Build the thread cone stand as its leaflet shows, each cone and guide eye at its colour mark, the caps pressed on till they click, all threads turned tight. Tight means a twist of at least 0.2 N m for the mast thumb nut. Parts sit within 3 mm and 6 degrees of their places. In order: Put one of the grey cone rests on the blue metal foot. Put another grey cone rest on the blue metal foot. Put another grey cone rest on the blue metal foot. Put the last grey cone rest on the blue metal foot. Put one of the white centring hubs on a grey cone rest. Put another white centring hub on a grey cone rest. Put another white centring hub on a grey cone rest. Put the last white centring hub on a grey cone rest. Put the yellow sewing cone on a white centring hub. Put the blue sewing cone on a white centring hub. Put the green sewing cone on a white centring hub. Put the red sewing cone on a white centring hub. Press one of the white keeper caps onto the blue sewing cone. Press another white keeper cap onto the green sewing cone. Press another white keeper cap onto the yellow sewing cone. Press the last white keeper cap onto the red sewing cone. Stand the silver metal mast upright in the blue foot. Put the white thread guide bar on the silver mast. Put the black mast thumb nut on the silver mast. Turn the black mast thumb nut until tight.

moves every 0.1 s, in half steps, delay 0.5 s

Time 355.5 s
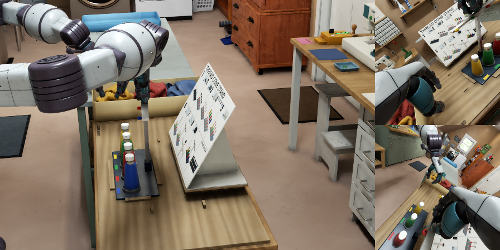C523 R462663690500600499492501600016t521539653i534575654m509577655e426605562 L422691767500600499400500506036t522470654i534414655m509414655e304626839

R500500500500564497500e504502505
R502500499500566497500e517536509
R504500499499572498500
R504500499499580498500
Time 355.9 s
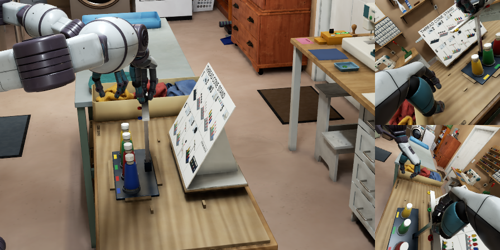C523 R462663690499600499540501592016t521540653i534575654m508577654e421592558 L422691768500600499400500506036t522470654i534414655m509414655e304626839

R501500502499588498500
R498500501497598500500e527466590
R500500500497602500500e527460609
R502500499496604498500
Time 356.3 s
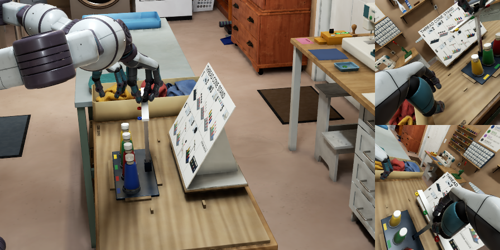C523 R462663690500600501578500563016t521540653i534575654m509577654e421591560 L422691768500600499400500506036t522470654i534414655m509414655e304626839

R502500499496606498500e524480616
R500500500496606501500e516474615
R500500500496604501500e500452617
R499500498496602501500e486436615
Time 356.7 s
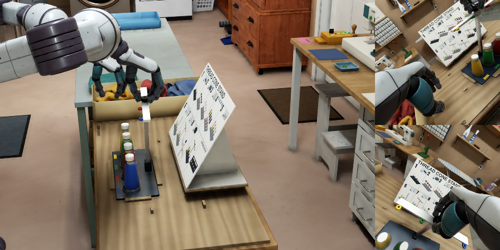C523 R462663690499600502600501501016t521540653i534575654m509577654e425587572 L422691768500600500400500506036t522470654i534414655m509414655e304626839

R499500498496596501500e477434604
R499498498496578501500e480452582
R500498500496558501500t502508498i499496499m500495498
R502500499498532501500t500502500i500499500m500499500
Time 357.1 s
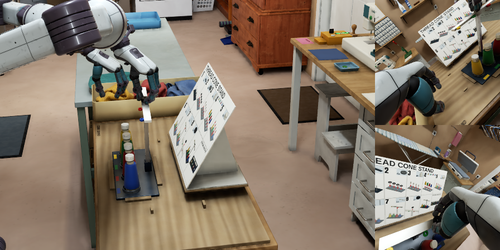C523 R462663689500600502573502432016t521540653i534575654m509577654e430582594 L422691768500600500400500506036t522470654i534414655m509414655e304626839

Rt500499500i500501500m500501500
hold
Rt500499500i500501500m500501500
Ri500501500m500501500
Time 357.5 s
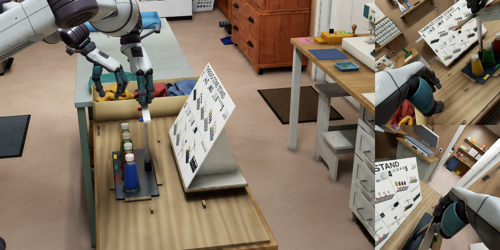C523 R462663689501600501520500402016t521540653i534575654m509577655e426570614 L422691768500600499400500506036t522470654i534414655m509414655e304626839

Rt500497500i500504500m500503500
Rt501493500i500509500m500507500
Rt500494500
Ri500504500m500503500
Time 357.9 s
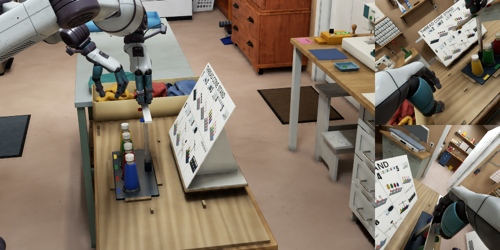C523 R462663689500600500511500401019t521538653i534577654m509579655e427571616 L422691767500600499400500506036t522470654i534414655m509414655e304626839

Rt500499500
hold
R500500500500496500500
R500500500500482500500
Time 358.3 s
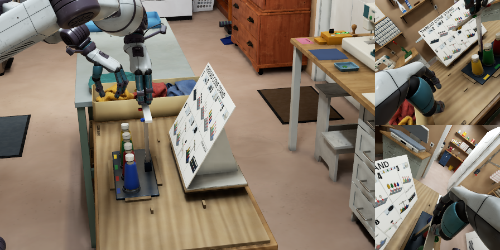C523 R462663689500600500511500401029t521534653i534582654m509583655e427571616 L422691768500600499400500506036t522470654i534414655m509414655e304626839

R500500500500462500500e493488485
R500500500500440500500
R500498500500424500500e489480453
R500498500502410499500
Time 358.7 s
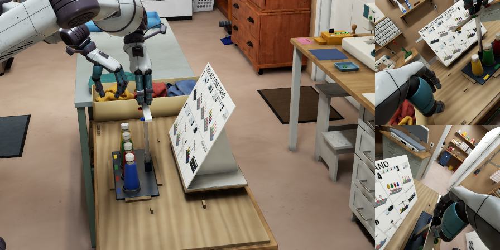C523 R462663689500600500511500401033t521531653i534585654m509585655e427571616 L422691768500600499400500506036t522470654i534414655m509414655e304626839

R500498500502400499500e485488415
R500500500502396499500
R500500500503396500500e484508388
R500500500503398500500
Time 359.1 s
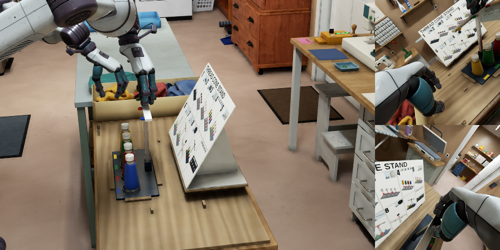C523 R462663689500600500543500410033t521531653i534585654m509585655e426569613 L422691768500600499400500506036t522470654i534414655m509414655e304626839

R498498501504398499500e483532384
R498500501504400499500
R498500501503404500500e482538402
R500500500504416502500e479520428
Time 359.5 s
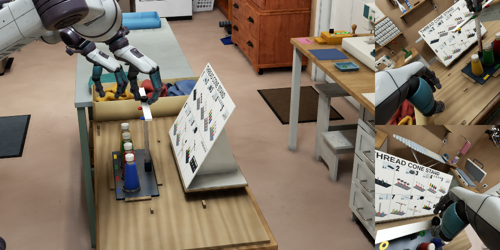C523 R463663690500600499592500461033t521531653i534584654m509585655e423567597 L422691768500600499400500506036t522470654i534414655m509414655e304626839

R500498500506426501500
R500498500504432502500
R502500499504436502500e500540464
R503500500504438502500e511562469
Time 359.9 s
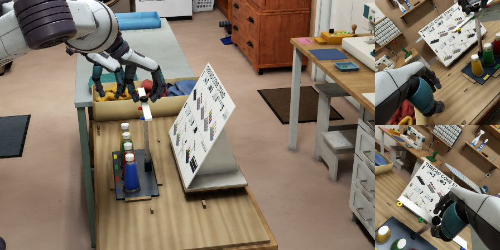C523 R462663690501600498594500533033t521531653i534584654m509585655e420572575 L422691767500600499400500506036t522470654i534414655m509414655e304626839

R501500502503440500500e523598467
R503502500501440502500
R502502499500436503500
R498500501500434503500
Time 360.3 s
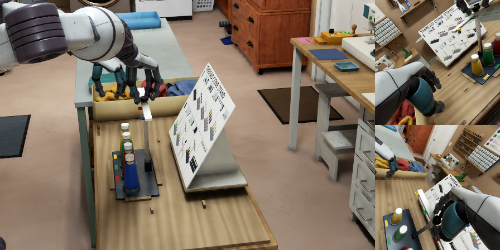C523 R462663690501600499564500577033t521531653i534584654m509585655e417577563 L422691768500600499400500506036t522470654i534414655m509414655e304626839

R498500501500430503500t500503500i500498500m500496500
R498502501500422503500t500505500i500496500m500494500e532562538
R500502500500418503500t500505500i500496500
R500502503500428503500t500504500i500496500m500494499e530536555
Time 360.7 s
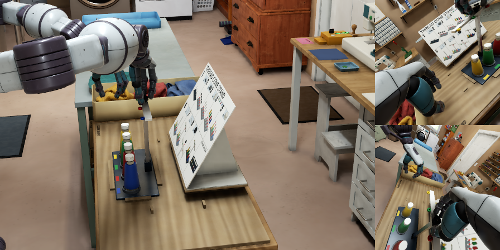C523 R462663690502600500524500597033t521531653i534584654m509585655e421593558 L422691767500600499400500506036t522470654i534414655m509414655e304626839

R500498503500444503500t500504500i500495500m500494499
R498498501500470503500t500504500
Rt500499500i500495500m500501500
Ri500495500m500501500
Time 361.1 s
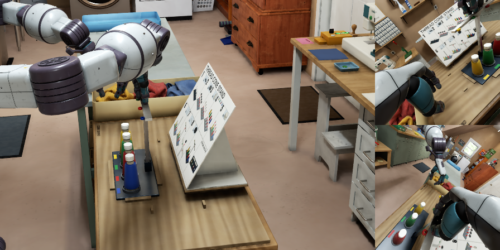C523 R462663690502600500470501596026t521534653i534582654m509581655e426607562 L422691767500600500400500506036t522470654i534414655m509414655e304626839

R499500498498500501500i500498500
Rt500508498i499499499m500496499
Rt501512497m500495498
Rt501509499m500496499
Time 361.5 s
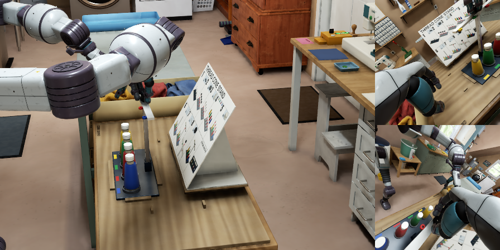C523 R462663690501600501441499581020t522537654i534577655m509577655e431613571 L422691768500600499400500506036t522470654i534414655m509414655e304626839

R500500500500502500500t501508498i499498499
R500500500500516500500t500509498i499496499m500495498
R500500500500534500500m500494498e486480473
R502500499500558500500t500510498
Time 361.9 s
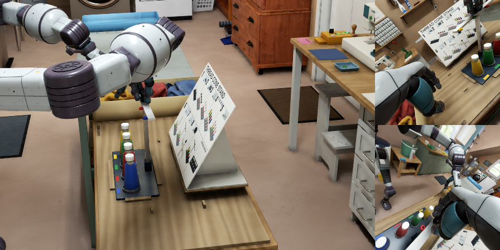C523 R462663690500600501441500581019t521537653i534575654m509577655e431613571 L422691768500600499400500506036t522470654i534414655m509414655e304626839

R502500499500574500500t501511497i500496499m500493497
R499500498502576499500t501513497i500495499m499492497e468454449
R500500500502574499500 Le497506500
R500500500502572499500e469432473
